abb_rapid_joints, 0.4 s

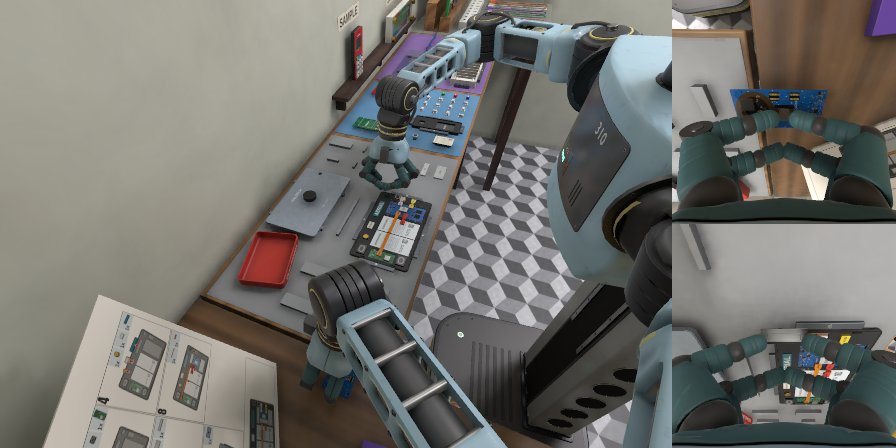R joints 79 52 -90 115 -96 75 70, 424 -131 24, 2 20 -98, -99 12 0, 29, tips 19 -22 109, 19 23 109, -19 6 107, -19 -5 107. L joints 76 79 -85 123 -103 78 129, 416 303 31, 14 -1 -99, 12 99 1, 8, tips 19 12 109, 19 -12 109, -19 -6 107, -19 6 107. Torso joints 617. Base. Camera 318 499 586, 24 -64 -73, -95 -30 -5
T_ROB_R: MoveAbsJ [79.2,52.1,-89.6,115.5,-95.5,74.5,69.8], vmax, fine, tool0;
T_ROB_R: g_MoveTo 29.1;
T_ROB_R: Set_thumb [18.6,-22.3,108.8];
T_ROB_R: Set_index [18.6,23.0,108.8];
T_ROB_R: Set_middle [-18.6,6.1,107.5];
T_ROB_R: Set_ring [-18.6,-5.3,107.1];
T_ROB_L: MoveAbsJ [75.8,78.5,-85.2,123.4,-102.8,77.9,128.9], vmax, fine, tool0;
T_ROB_L: g_MoveTo 7.6;
T_ROB_L: Set_thumb [18.6,11.9,109.0];
T_ROB_L: Set_index [18.6,-11.9,109.0];
T_ROB_L: Set_middle [-18.6,-6.1,107.4];
T_ROB_L: Set_ring [-18.6,5.9,107.4];
Set_torso [617.4];
Set_base [0.0,0.0,0.0];

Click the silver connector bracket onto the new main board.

T_ROB_R: MoveAbsJ [80.7,35.6,-92.2,117.3,-100.2,82.6,89.0], vmax, fine, tool0;
T_ROB_R: g_MoveTo 14.1;
T_ROB_R: Set_thumb [18.6,-17.0,106.0];
T_ROB_R: Set_index [18.6,13.9,103.8];
T_ROB_R: Set_middle [-18.6,1.5,104.2];
T_ROB_R: Set_ring [-18.6,-0.8,103.9];
T_ROB_L: g_MoveTo 0.0;
T_ROB_L: Set_thumb [18.6,7.3,105.8];
T_ROB_L: Set_index [18.6,-5.5,104.6];
T_ROB_L: Set_middle [-18.6,-2.4,104.8];
T_ROB_L: Set_ring [-18.6,2.2,104.8];
Set_base [-0.2,-0.2,0.0];
